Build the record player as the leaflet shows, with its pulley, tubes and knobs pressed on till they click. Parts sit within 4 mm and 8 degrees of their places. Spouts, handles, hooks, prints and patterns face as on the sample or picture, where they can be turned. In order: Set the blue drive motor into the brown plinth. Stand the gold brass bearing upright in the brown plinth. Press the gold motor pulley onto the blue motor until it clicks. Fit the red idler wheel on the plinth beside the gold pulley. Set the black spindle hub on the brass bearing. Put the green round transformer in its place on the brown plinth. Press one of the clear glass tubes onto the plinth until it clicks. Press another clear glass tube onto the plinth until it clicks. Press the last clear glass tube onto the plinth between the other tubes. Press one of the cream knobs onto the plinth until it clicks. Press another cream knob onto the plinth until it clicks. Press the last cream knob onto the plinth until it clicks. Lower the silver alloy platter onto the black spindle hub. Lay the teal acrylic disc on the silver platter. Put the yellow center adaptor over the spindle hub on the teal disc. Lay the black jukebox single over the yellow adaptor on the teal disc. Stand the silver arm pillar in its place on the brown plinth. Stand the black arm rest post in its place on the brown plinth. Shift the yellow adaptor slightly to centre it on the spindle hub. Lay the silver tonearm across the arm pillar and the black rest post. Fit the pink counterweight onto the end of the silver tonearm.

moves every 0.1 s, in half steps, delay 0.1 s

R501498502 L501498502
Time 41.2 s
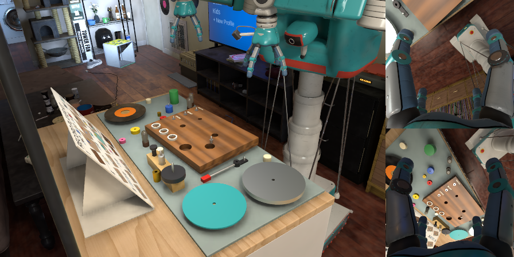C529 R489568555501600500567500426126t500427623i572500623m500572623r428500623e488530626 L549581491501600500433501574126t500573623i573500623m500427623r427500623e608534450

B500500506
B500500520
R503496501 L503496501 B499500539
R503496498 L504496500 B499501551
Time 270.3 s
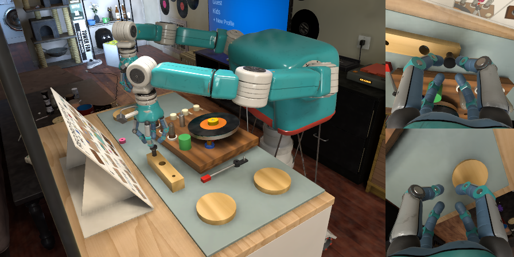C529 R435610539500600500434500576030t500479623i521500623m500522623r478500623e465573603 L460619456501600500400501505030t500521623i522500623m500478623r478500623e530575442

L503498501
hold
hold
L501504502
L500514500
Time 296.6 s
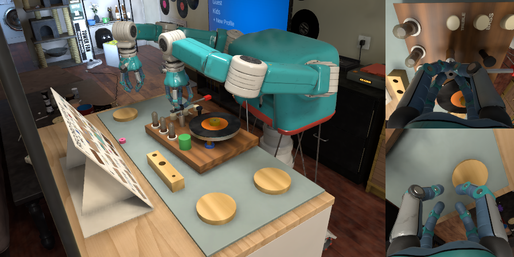C529 R435610539500600500434500576030t500479623i521500623m500522623r478500623e465573603 L480612501503600500518500598011t500509622i507500623m500484621r480500623e527570449

L503508501t498488493i482496488m495523486r527497483
L503508501t498488493i482496489m494523486r527497483
L503508501t498488493i482496489m494523486r527497483
L503508501t498488493i482496489m494523486r527497483
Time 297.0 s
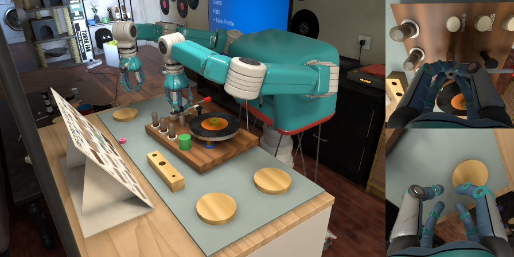C529 R435610539500600500434500575030t500479623i521500623m500522623r478500623e465573603 L480614501503600500518500598011t500509622i507500623m500484621r480500623e527571448

L500506500t498488493i482496488m494523486r527497482
L500506500t498488493i482496488m494523486r527497482
L503508501t498488493i482496488m494523486r527497483
L503506501t498488493i483496489m494523486r527497483
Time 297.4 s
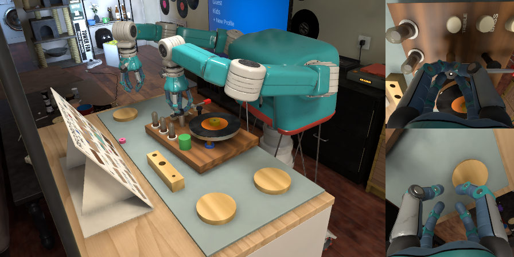C529 R435610539500600500434500576030t500479623i521500623m500522623r478500623e465573603 L479617500503600500518499598011t500509622i507500623m500484621r480500622e527573448

Lt498488493i483496489m494523486r527497483
Lt498488493i483496489m494523486r527497483
Lt498488493i483496489m494523486r527496483
Lt498488493i483496489m494523486r527496483
L503500501t499492496i488497493m498516492r519498490
Lt500498499i497499498m499504498r505499498
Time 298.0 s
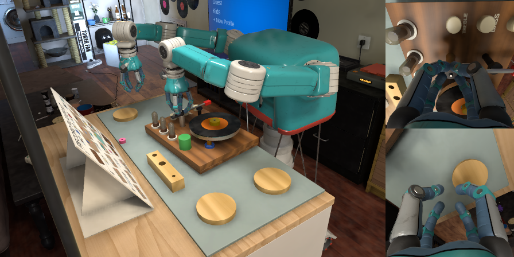C529 R435610539500600500434500576030t500479623i521500623m500522623r478500623e465573603 L480618501503600500518500598011t500509622i507500623m500484621r480500622e527573448

Lt500501500i501500500m500499500r499500500
Lt500502500i502500500m500498500r498500500
L500500500t500503500i503500500m500497500r497500500
Lt500507500i507500500m500494501r495500500
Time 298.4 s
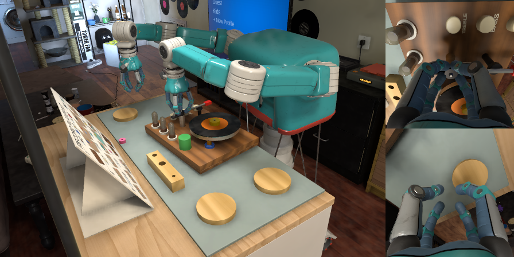C529 R435610539500600500434500576030t500479623i521500623m500522623r478500623e465573603 L480618501503600500518500598016t500512623i510500623m500482621r477500623e527573448

Lt500509500i511500500m500491502r494500500
Lm500489502r497500500
Lm500489502r501500500
Lm500489503r504500500
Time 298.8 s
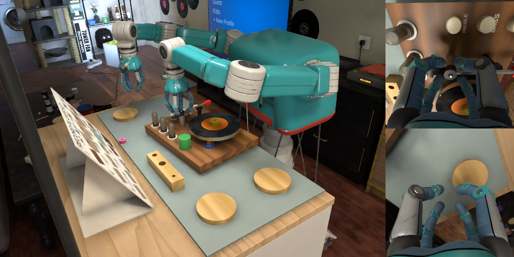C529 R435610539500600500434500575030t500479623i521500623m500522623r478500623e465573603 L480618501503600500518500598031t500520623i520500623m500475622r473500623e527573448

L503494501r506500500
L503478501m500493502
L502462499m500495502r504500500
L500458500500500504500m500501500
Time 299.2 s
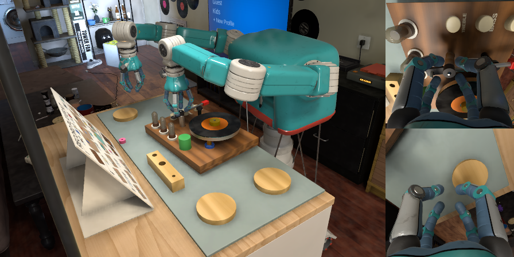C529 R435610539500600500434500575030t500479623i521500623m500522623r478500623e465573603 L480615501503600500518500598039t500520623i521500623m500468624r478500623e527572448

L503466501501500506500m500507499
L503482501m500510499
Lm500510499
hold
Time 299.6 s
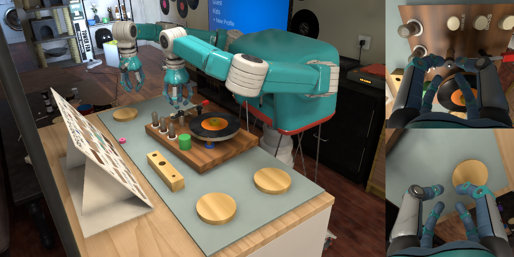C529 R435610539500600500434500575030t500479623i521500623m500522623r478500623e465573603 L480610500500600500518500598033t500520623i521500623m500474623r480500623e528569448

hold
B500500502
B499500512
B499500529
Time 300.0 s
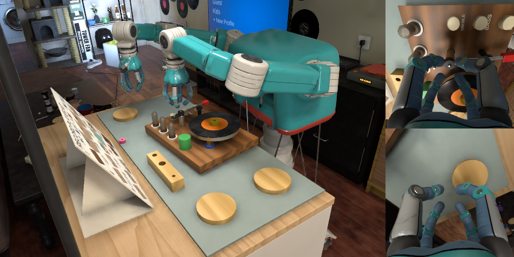C529 R435610537500600500434500575030t500479623i521500623m500522623r478500623e465573602 L480610500500600500517500598028t500520623i521500623m500479623r480500623e529569448

R503496498 L503496498 B498501546
R502498496 L502496496 B498502556
B498504562
B498506562
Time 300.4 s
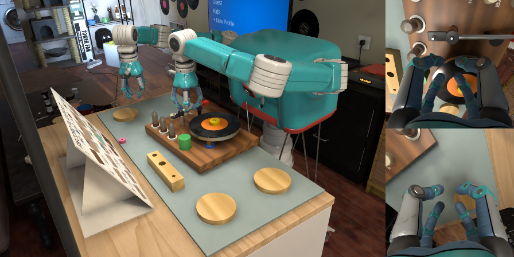C529 R439610520500600500424500565030t500479623i521500623m500522623r478500623e461573590 L489610488500600500504500600028t500520623i521500623m500479623r480500623e541569444

R502498499 B498509555
B498511543
L501498502 B498514529
R500496504
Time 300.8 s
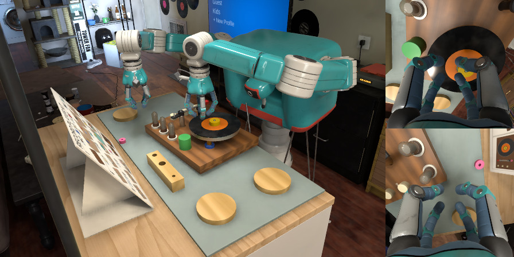C529 R446611500500600500415500553030t500479623i521500623m500522623r478500623e456573570 L499610476500600501489499599028t500520623i521500623m500479623r480500623e561569441

R501494506 L500496504498500501500
R500496504
hold
hold
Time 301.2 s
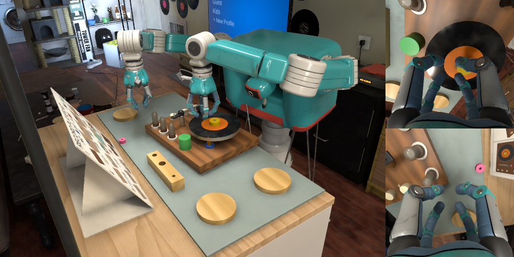C529 R446610500500600500415500552030t500479623i521500623m500522623r478500623e456573570 L500610477500600500488500599028t500520623i521500623m500479623r480500623e562569441

L503498501
hold
hold
hold
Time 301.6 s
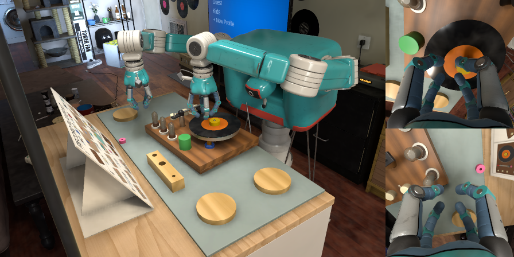C529 R446610500500600500415500552030t500479623i521500623m500522623r478500623e456573570 L501610476500600500488500599028t500520623i521500623m500479623r480500623e562569441

R500498500 L503496501 B500500500
R492506498 L509490500
R485514494 L521482497
R463534487 L539486492
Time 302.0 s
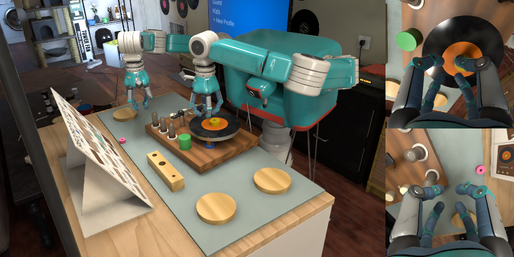C529 R446611499500600500414500552030t500479623i521500623m500522623r478500623e457573569 L503609476500600500487500599028t500520623i521500623m500479623r480500623e564569441

R447550479 L563494485
R441556476 L581498482
R441560476 L588502480
R451560482 L575504483
